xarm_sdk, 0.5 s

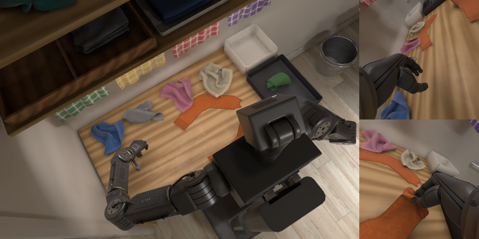R 301 -198 895, 17 16 -97, 90 -42 9, 0, tips 12 29 105, 17 42 105, 3 42 107, -11 38 102, -23 40 92. L 435 333 932, 0 0 -100, -50 86 -1, 28, tips 13 -19 104, 18 -60 105, 4 -59 105, -11 -60 102, -23 -62 92. Base. Camera -42 253 2288, 36 -11 -93, -51 -85 -10
right.set_servo_cartesian([301.3, -197.6, 894.8, 175.0, -12.6, 65.9])
right.set_gripper_position(1)
right.move_thumb(12.3, 29.3, 105.2)
right.move_index(17.5, 41.7, 105.3)
right.move_middle(3.1, 42.3, 106.9)
right.move_ring(-10.5, 38.2, 101.8)
right.move_little(-22.7, 40.1, 92.2)
left.set_servo_cartesian([435.2, 332.9, 931.9, -179.7, 0.1, -149.8])
left.set_gripper_position(297)
left.move_thumb(12.8, -18.8, 104.5)
left.move_index(17.7, -59.7, 105.4)
left.move_middle(3.5, -59.5, 105.1)
left.move_ring(-10.9, -59.9, 101.9)
left.move_little(-23.2, -62.1, 91.7)
base.move(0.0, 0.0, 0.0)

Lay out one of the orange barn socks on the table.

right.set_servo_cartesian([302.1, -199.0, 894.3, 174.9, -12.6, 65.9])
right.set_gripper_position(0)
right.move_thumb(16.9, 64.9, 86.1)
right.move_index(15.6, 23.1, 95.5)
right.move_middle(4.5, 29.1, 99.5)
right.move_ring(-10.5, 38.9, 101.7)
right.move_little(-22.6, 40.1, 92.2)
left.set_servo_cartesian([435.0, 333.0, 931.9, -179.7, 0.1, -149.8])
left.move_thumb(12.9, -18.5, 104.5)
left.move_index(17.7, -59.1, 105.6)
left.move_middle(3.5, -59.1, 105.5)
left.move_ring(-10.9, -59.8, 101.9)
left.move_little(-23.2, -62.0, 91.7)
base.move(0.0, -0.2, 0.0)
